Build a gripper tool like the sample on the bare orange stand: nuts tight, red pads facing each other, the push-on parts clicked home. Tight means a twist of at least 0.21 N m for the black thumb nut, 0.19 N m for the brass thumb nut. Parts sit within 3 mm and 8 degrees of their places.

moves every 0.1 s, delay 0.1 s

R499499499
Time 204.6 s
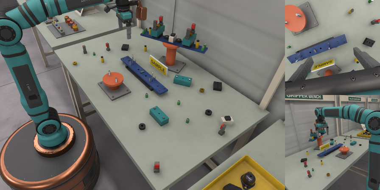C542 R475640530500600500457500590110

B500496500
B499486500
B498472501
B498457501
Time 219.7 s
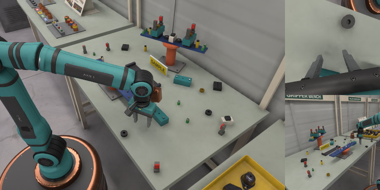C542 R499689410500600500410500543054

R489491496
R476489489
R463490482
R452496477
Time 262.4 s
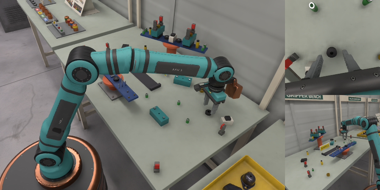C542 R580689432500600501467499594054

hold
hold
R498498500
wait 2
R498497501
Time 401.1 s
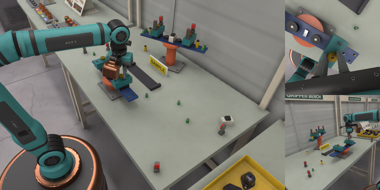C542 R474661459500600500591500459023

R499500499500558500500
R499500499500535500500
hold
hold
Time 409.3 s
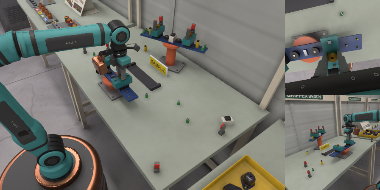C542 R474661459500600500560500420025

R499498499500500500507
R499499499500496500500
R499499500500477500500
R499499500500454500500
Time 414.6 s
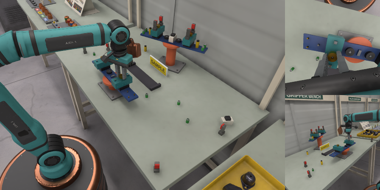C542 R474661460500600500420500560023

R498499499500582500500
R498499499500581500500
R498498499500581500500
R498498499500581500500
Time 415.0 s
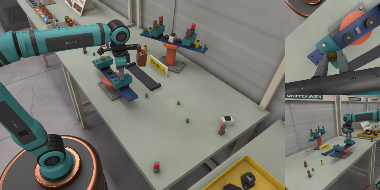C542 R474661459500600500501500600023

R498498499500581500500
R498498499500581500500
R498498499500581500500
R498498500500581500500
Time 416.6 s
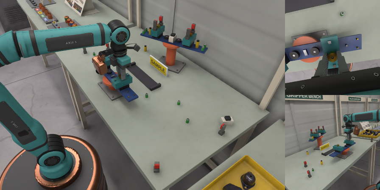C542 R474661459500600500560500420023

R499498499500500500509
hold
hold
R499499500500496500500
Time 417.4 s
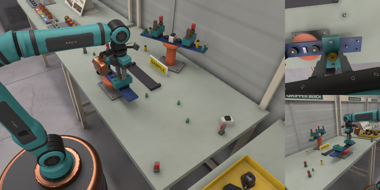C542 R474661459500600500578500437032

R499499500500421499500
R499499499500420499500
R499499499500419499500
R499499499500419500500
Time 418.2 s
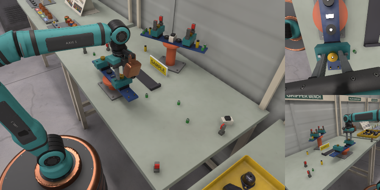C542 R474661459499600500558500582032

R499499499501420500500
R499499499501420500500
R499499499501420500500
R499499500500419500500
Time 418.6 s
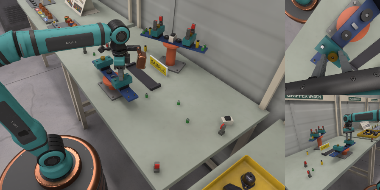C542 R474661459500600500489500599032

R499499500500419500500
R499499500500419500500
R499499499501419500500
R499499499501419500500
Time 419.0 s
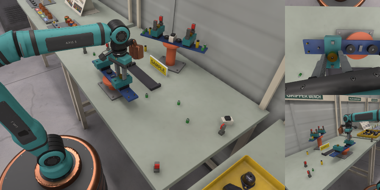C542 R474661459500600499413500550032

R499499499501419500500
R499499500500419500500
R500499500500419500500
R500499500500419500500
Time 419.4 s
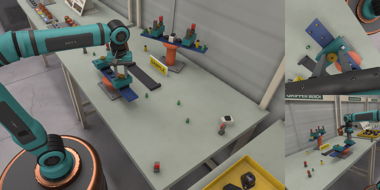C542 R473661459500600500402500479032

R500499500500419500500
R499499499500420500500
R499499499500420500500
R499499499500423500500
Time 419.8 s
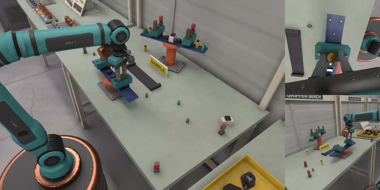C542 R474661459500600500450500413032

R499499500500442500500
hold
hold
R499499500499495500468
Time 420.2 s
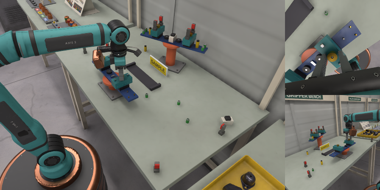C542 R474661459500600501515501401032

hold
hold
hold
R499499499500504500500
R499499499500523500500
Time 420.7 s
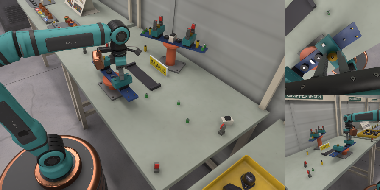C542 R474661459500600500519500402025

R499499499500546500500
R499499499500565500500
R499499499500575500500
R499499499500579500500
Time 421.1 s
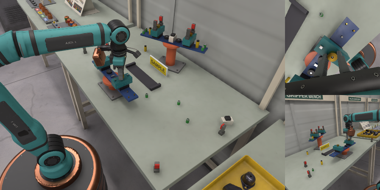C542 R474661460500600500485500401025

R499499499500580500500
R499499499500581500500
R499499499500581500500
R499499499500581500500
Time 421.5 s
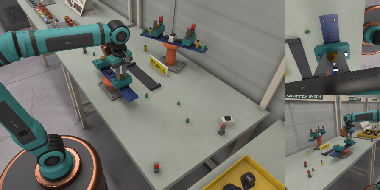C542 R474661460500600500418500443025

R499499499500581500500
R499499499500581500500
R499499499500581500500
R499499499500581500500
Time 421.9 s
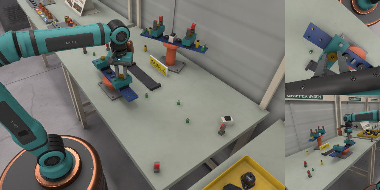C542 R474661460500600500406500533025

R498499499500581500500
R498499499500581500500
R498499499500581500500
R498499499500580500500
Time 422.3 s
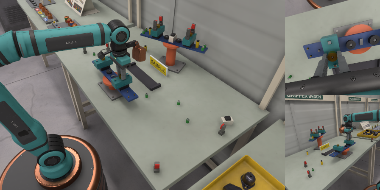C542 R474661460500600500461500592025

R498499499500580500500
R498499499500581500500
R498499499500581500500
R498499499500581500500
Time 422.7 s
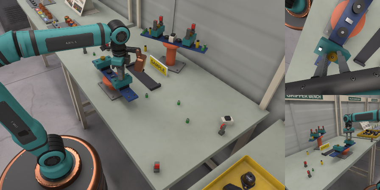C542 R474661459500600500541500591025

R498499499500581500500
R498499500500581500500
R498498500500581500500
R498498500500581500500
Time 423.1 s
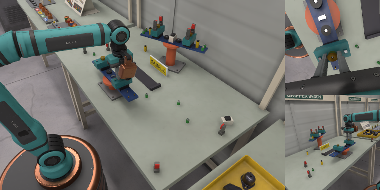C542 R474661459500600500592500540025

R499498500500581500500
R499498500500581500500
R499498500500577500500
R499498500500558500500
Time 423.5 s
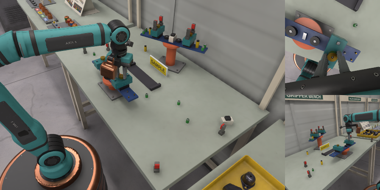C542 R474661459500600500587500450025

hold
hold
hold
hold
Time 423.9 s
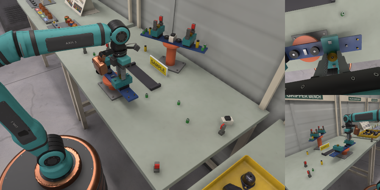C542 R474661459500600500560500420025

hold
R499498500500500500510
R499498500500500500507
R499499499500497500500
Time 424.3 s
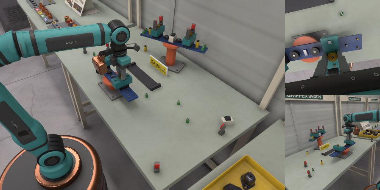C542 R474661459500600500560500420034

R499500499500479500500
R499499499500457500500
R499499500500439500500
R499499500500429500500
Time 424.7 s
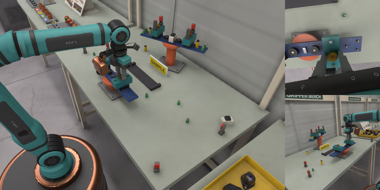C542 R474661459500600500571500430032

R499499500500426500500
R499499499500424500500
R499499499501424500500
R499499499501424500500
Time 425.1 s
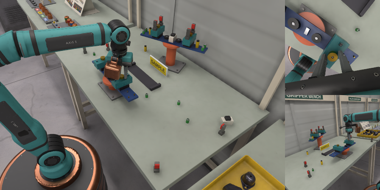C542 R474661459500600500600500496032

R499499500501424500500
R499499500500424499500
R499499500500424499500
R499499499500424499500
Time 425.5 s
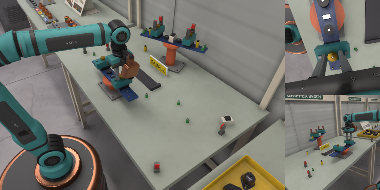C542 R474661459499600500566500575032

R499499499500424500500
R499499499500424500500
R499499500501424500500
R499499500501427500500
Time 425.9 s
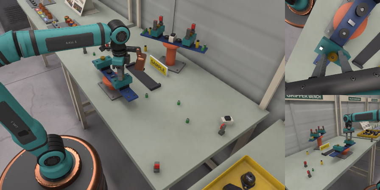C542 R474661459500600499504501600032

R499499500501445500500
hold
hold
R499499499500495500468
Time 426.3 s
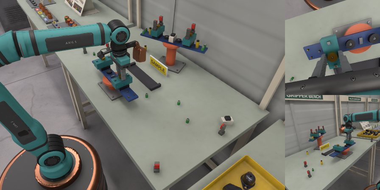C542 R473661459500600500444500583032

hold
hold
hold
R499499499500504500500
R499499499500521500500
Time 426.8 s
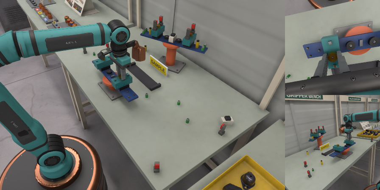C542 R474661459500600500440500580025

R499499499500542500500
R499499500500560500500
R499499499500569500500
R499499499500572500500
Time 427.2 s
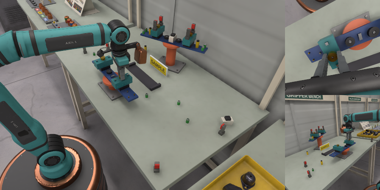C542 R474661459500600500468500595025

R499499499500573500500
R499499499500573500500
R499499499500573500500
R499499499500574500500
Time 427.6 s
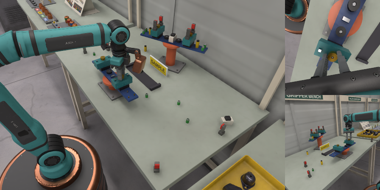C542 R474661460500600500540500591025

R499499499500574500500
R499499499500574500500
R499499499500574500500
R499499499500574500500
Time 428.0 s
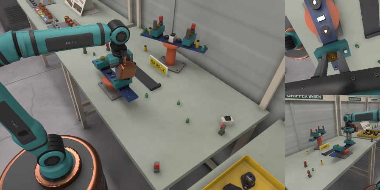C542 R474661460500600500592500539025

R499499499500574500500
R499499499500574501500
R499499500500570501500
R499499500500554501500
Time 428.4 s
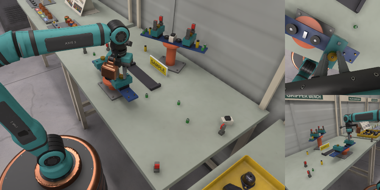C542 R474661459501600500594499465024

hold
R499499499500516500500
hold
hold
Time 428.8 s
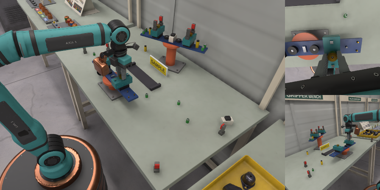C542 R474661459500600500569500428025

hold
R499499499500501500510
R499499499500501500508
hold
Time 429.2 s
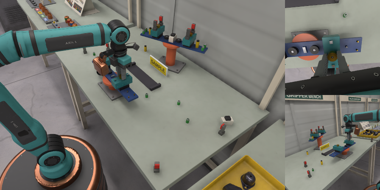C542 R474661459500600500568500427031

R499499500
hold
hold
R499491500
R501484499
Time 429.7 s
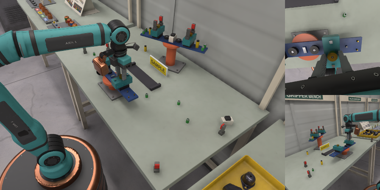C542 R474661459500600500568500426033

R513480495500497500500
R528481490499494501539
R546486484499490501500
R560490479498487502500
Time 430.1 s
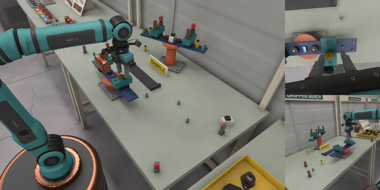C542 R478656458500600500570500428054

R567494475498486502500
R571496474497485501500
R573498473497485501500
R573499473497484501500
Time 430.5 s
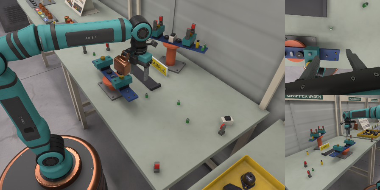C542 R497654451497600498579501439072

R574501473497484501500
R574502473497484501500
R574504474497484501500
R574505473497484500500
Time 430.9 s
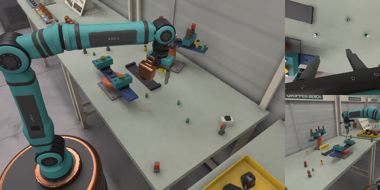C542 R522655443496600494589501455072

R574506473497484500500
R574507474497485500500
R573509474497485500500
R573511474497485500500
